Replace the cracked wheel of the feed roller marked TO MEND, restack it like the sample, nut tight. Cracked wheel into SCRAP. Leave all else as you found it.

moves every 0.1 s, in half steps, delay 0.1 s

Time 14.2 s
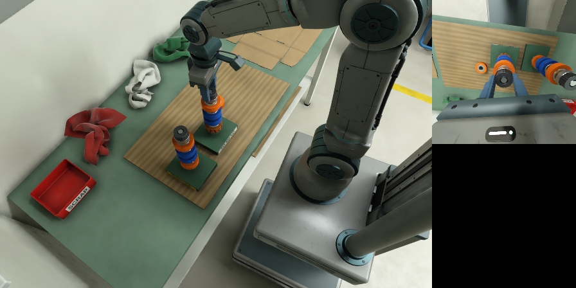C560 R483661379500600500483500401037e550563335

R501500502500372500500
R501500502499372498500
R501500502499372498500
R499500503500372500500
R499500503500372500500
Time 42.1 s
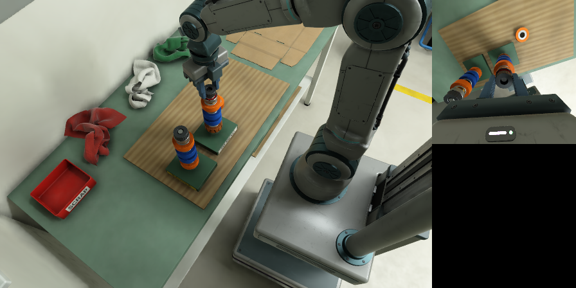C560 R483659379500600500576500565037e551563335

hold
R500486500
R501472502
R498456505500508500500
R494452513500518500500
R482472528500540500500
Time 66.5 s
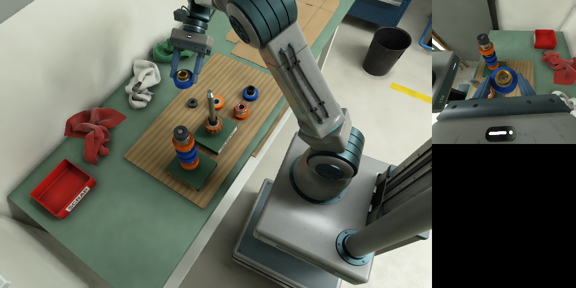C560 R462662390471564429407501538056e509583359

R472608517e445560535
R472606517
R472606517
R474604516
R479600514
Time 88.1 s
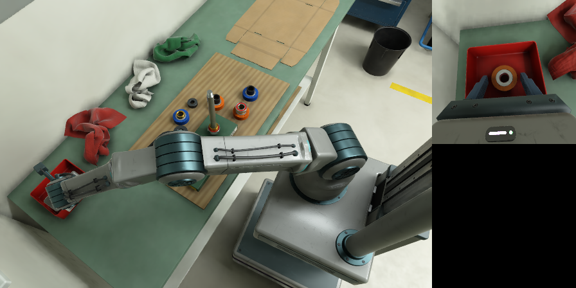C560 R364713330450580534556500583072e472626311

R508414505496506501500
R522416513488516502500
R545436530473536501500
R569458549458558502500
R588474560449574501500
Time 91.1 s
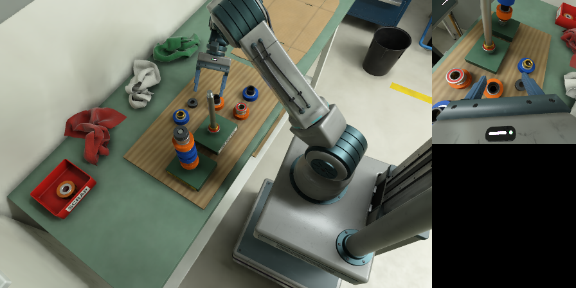C560 R481698411475569432403485520078e504602382

R523506517486520486500
R508504505
hold
hold
R500500500
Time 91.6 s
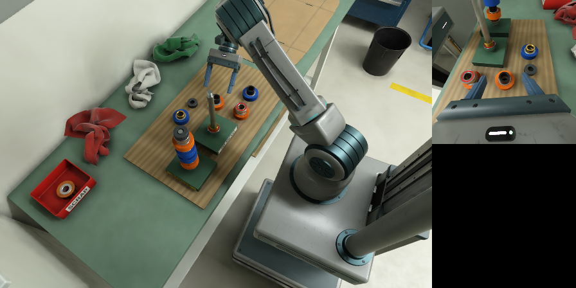C560 R487700415471564429408500538078e505607388

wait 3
R499508496
R497518492
R495534487
R492544484
R491550482
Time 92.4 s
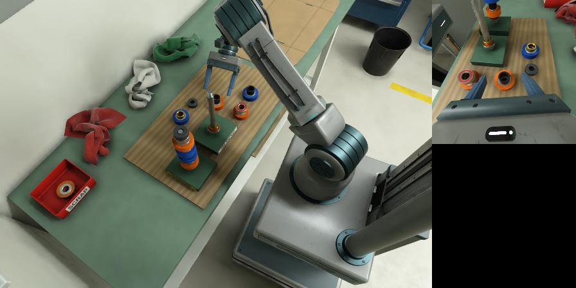C560 R486704414471564429408500538078e504608388

R495546485
R496534489
R498522494
R499512496
hold
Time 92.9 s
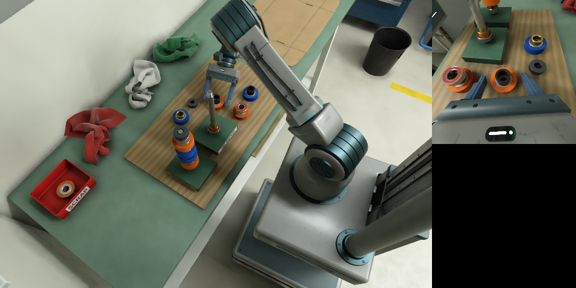C560 R485714410471564429407500538078e502613390

hold
hold
R500498500500500500460
R500498500500500500460
R500500500500500500460
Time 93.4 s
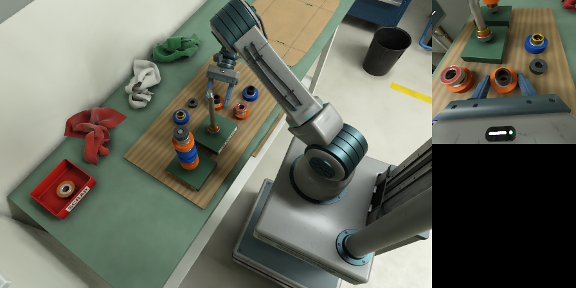C560 R485714410471564429407500538057e502613390

R500500500500500500490
R500494500500500500490
R500482500500500500490
R500460500e503478484
R501436497e508462476
R502414493e516446467
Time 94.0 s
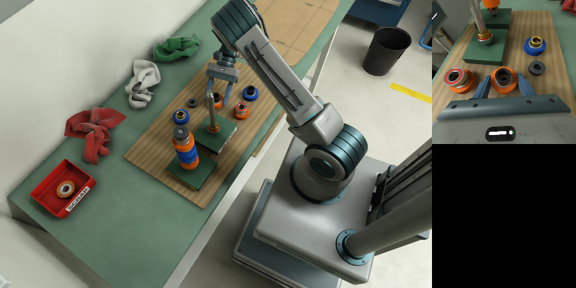C560 R485711410471564429408500538057e502611388

R502398489e522434460
R500392483e526432454
R500392477e529432451
R501394472e530436449
R501394472
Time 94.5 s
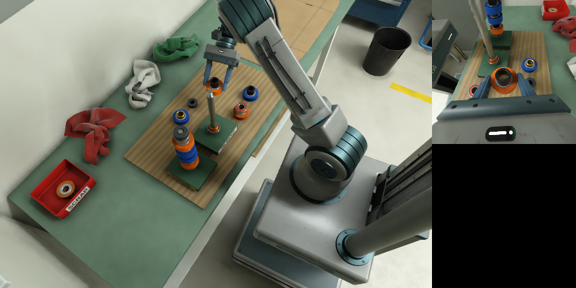C560 R485683406471565430408500538057e509592375

R500394470
R500394470
R500396466
R499400458
R499416445
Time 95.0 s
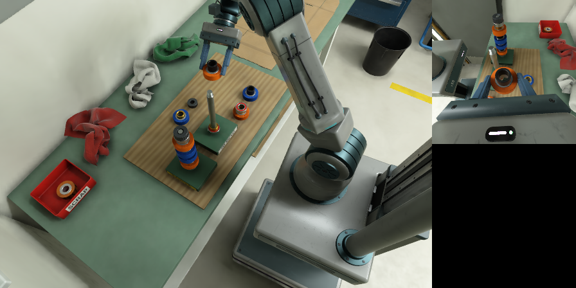C560 R484657399470564430408500538057e520578361

R499442432
R497478429
R493512428
R491530441
R492530460
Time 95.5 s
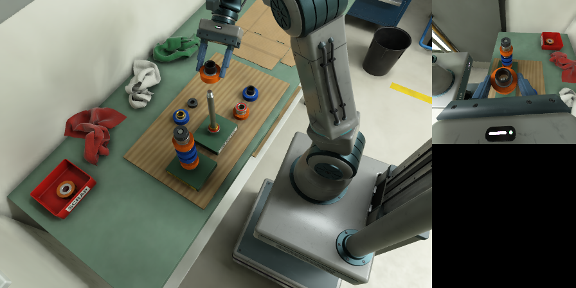C560 R483649382470564429408500539057e529570350

R495520481
hold
hold
hold
hold
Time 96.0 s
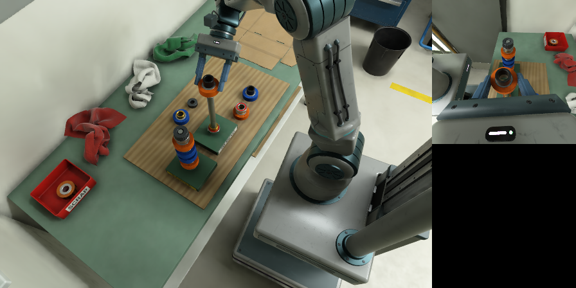C560 R483653378470564429408500539057e529570349

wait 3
R500510500
R500524500
R500536500e475512507
R500540500
R499542498
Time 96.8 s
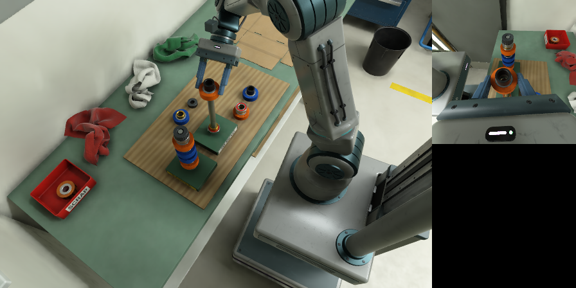C560 R483659378470564429408500538057e525572351

R500544500
R500544500
R500546500
R500558500
R500572500
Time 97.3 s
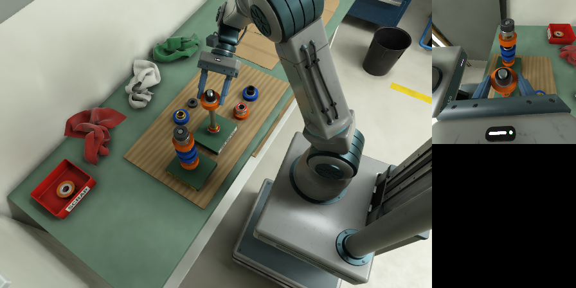C560 R483669378470564429408500538057e521575354

R500582500
R500584500
R500586500
R500582500
R500564500
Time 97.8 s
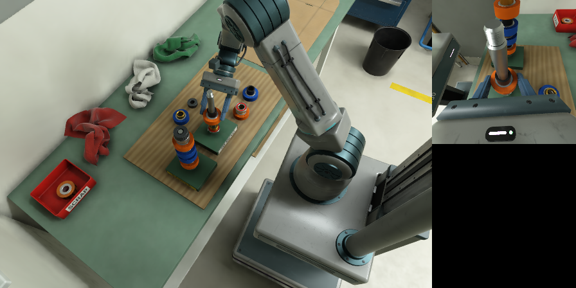C560 R483692378471564429408500538057e508586364

R500544500e472530517
R500528500
R498520501
hold
R500504500
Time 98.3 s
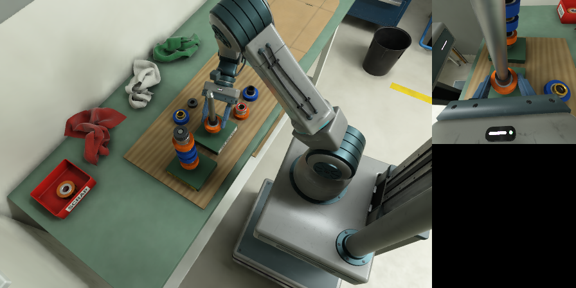C560 R483699378471564429408500538057e504591367

hold
hold
R500500500500500500500
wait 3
R500500500500500500520
hold
hold
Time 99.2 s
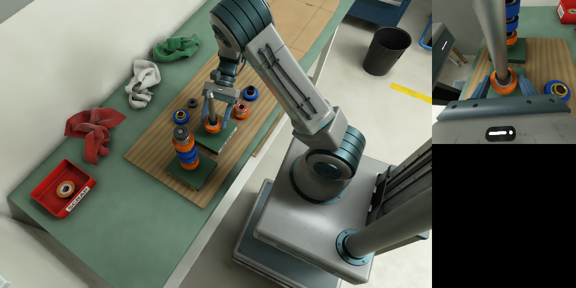C560 R483700378471564429407500538077e504591367

hold
R501498504
R505496513
R512492528
R520482550
R521476563
